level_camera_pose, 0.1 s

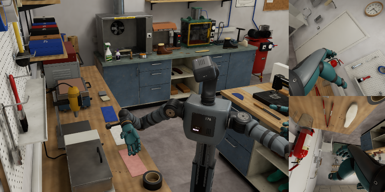R -84 723 987, -3 -27 -96, 43 87 -25, 75, tips 15 1 124, 21 92 125, 4 92 125, -12 92 122, -28 96 106. L 449 423 740, -99 -7 9, 9 -6 99, 96, tips 15 12 123, 21 -106 124, 4 -106 125, -13 -107 122, -28 -104 102. Camera 1103, 0 43 90, 100 0 0
R479681497497473404543587475075t500500500i500500500m500500500r500500500l500500500 L612606435401493509509494599096t500500500i500500500m500500500r500500500l500500500

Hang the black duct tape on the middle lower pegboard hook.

R482687500487488402563576482054t500512500i500489500m500488500r500488500l501490503
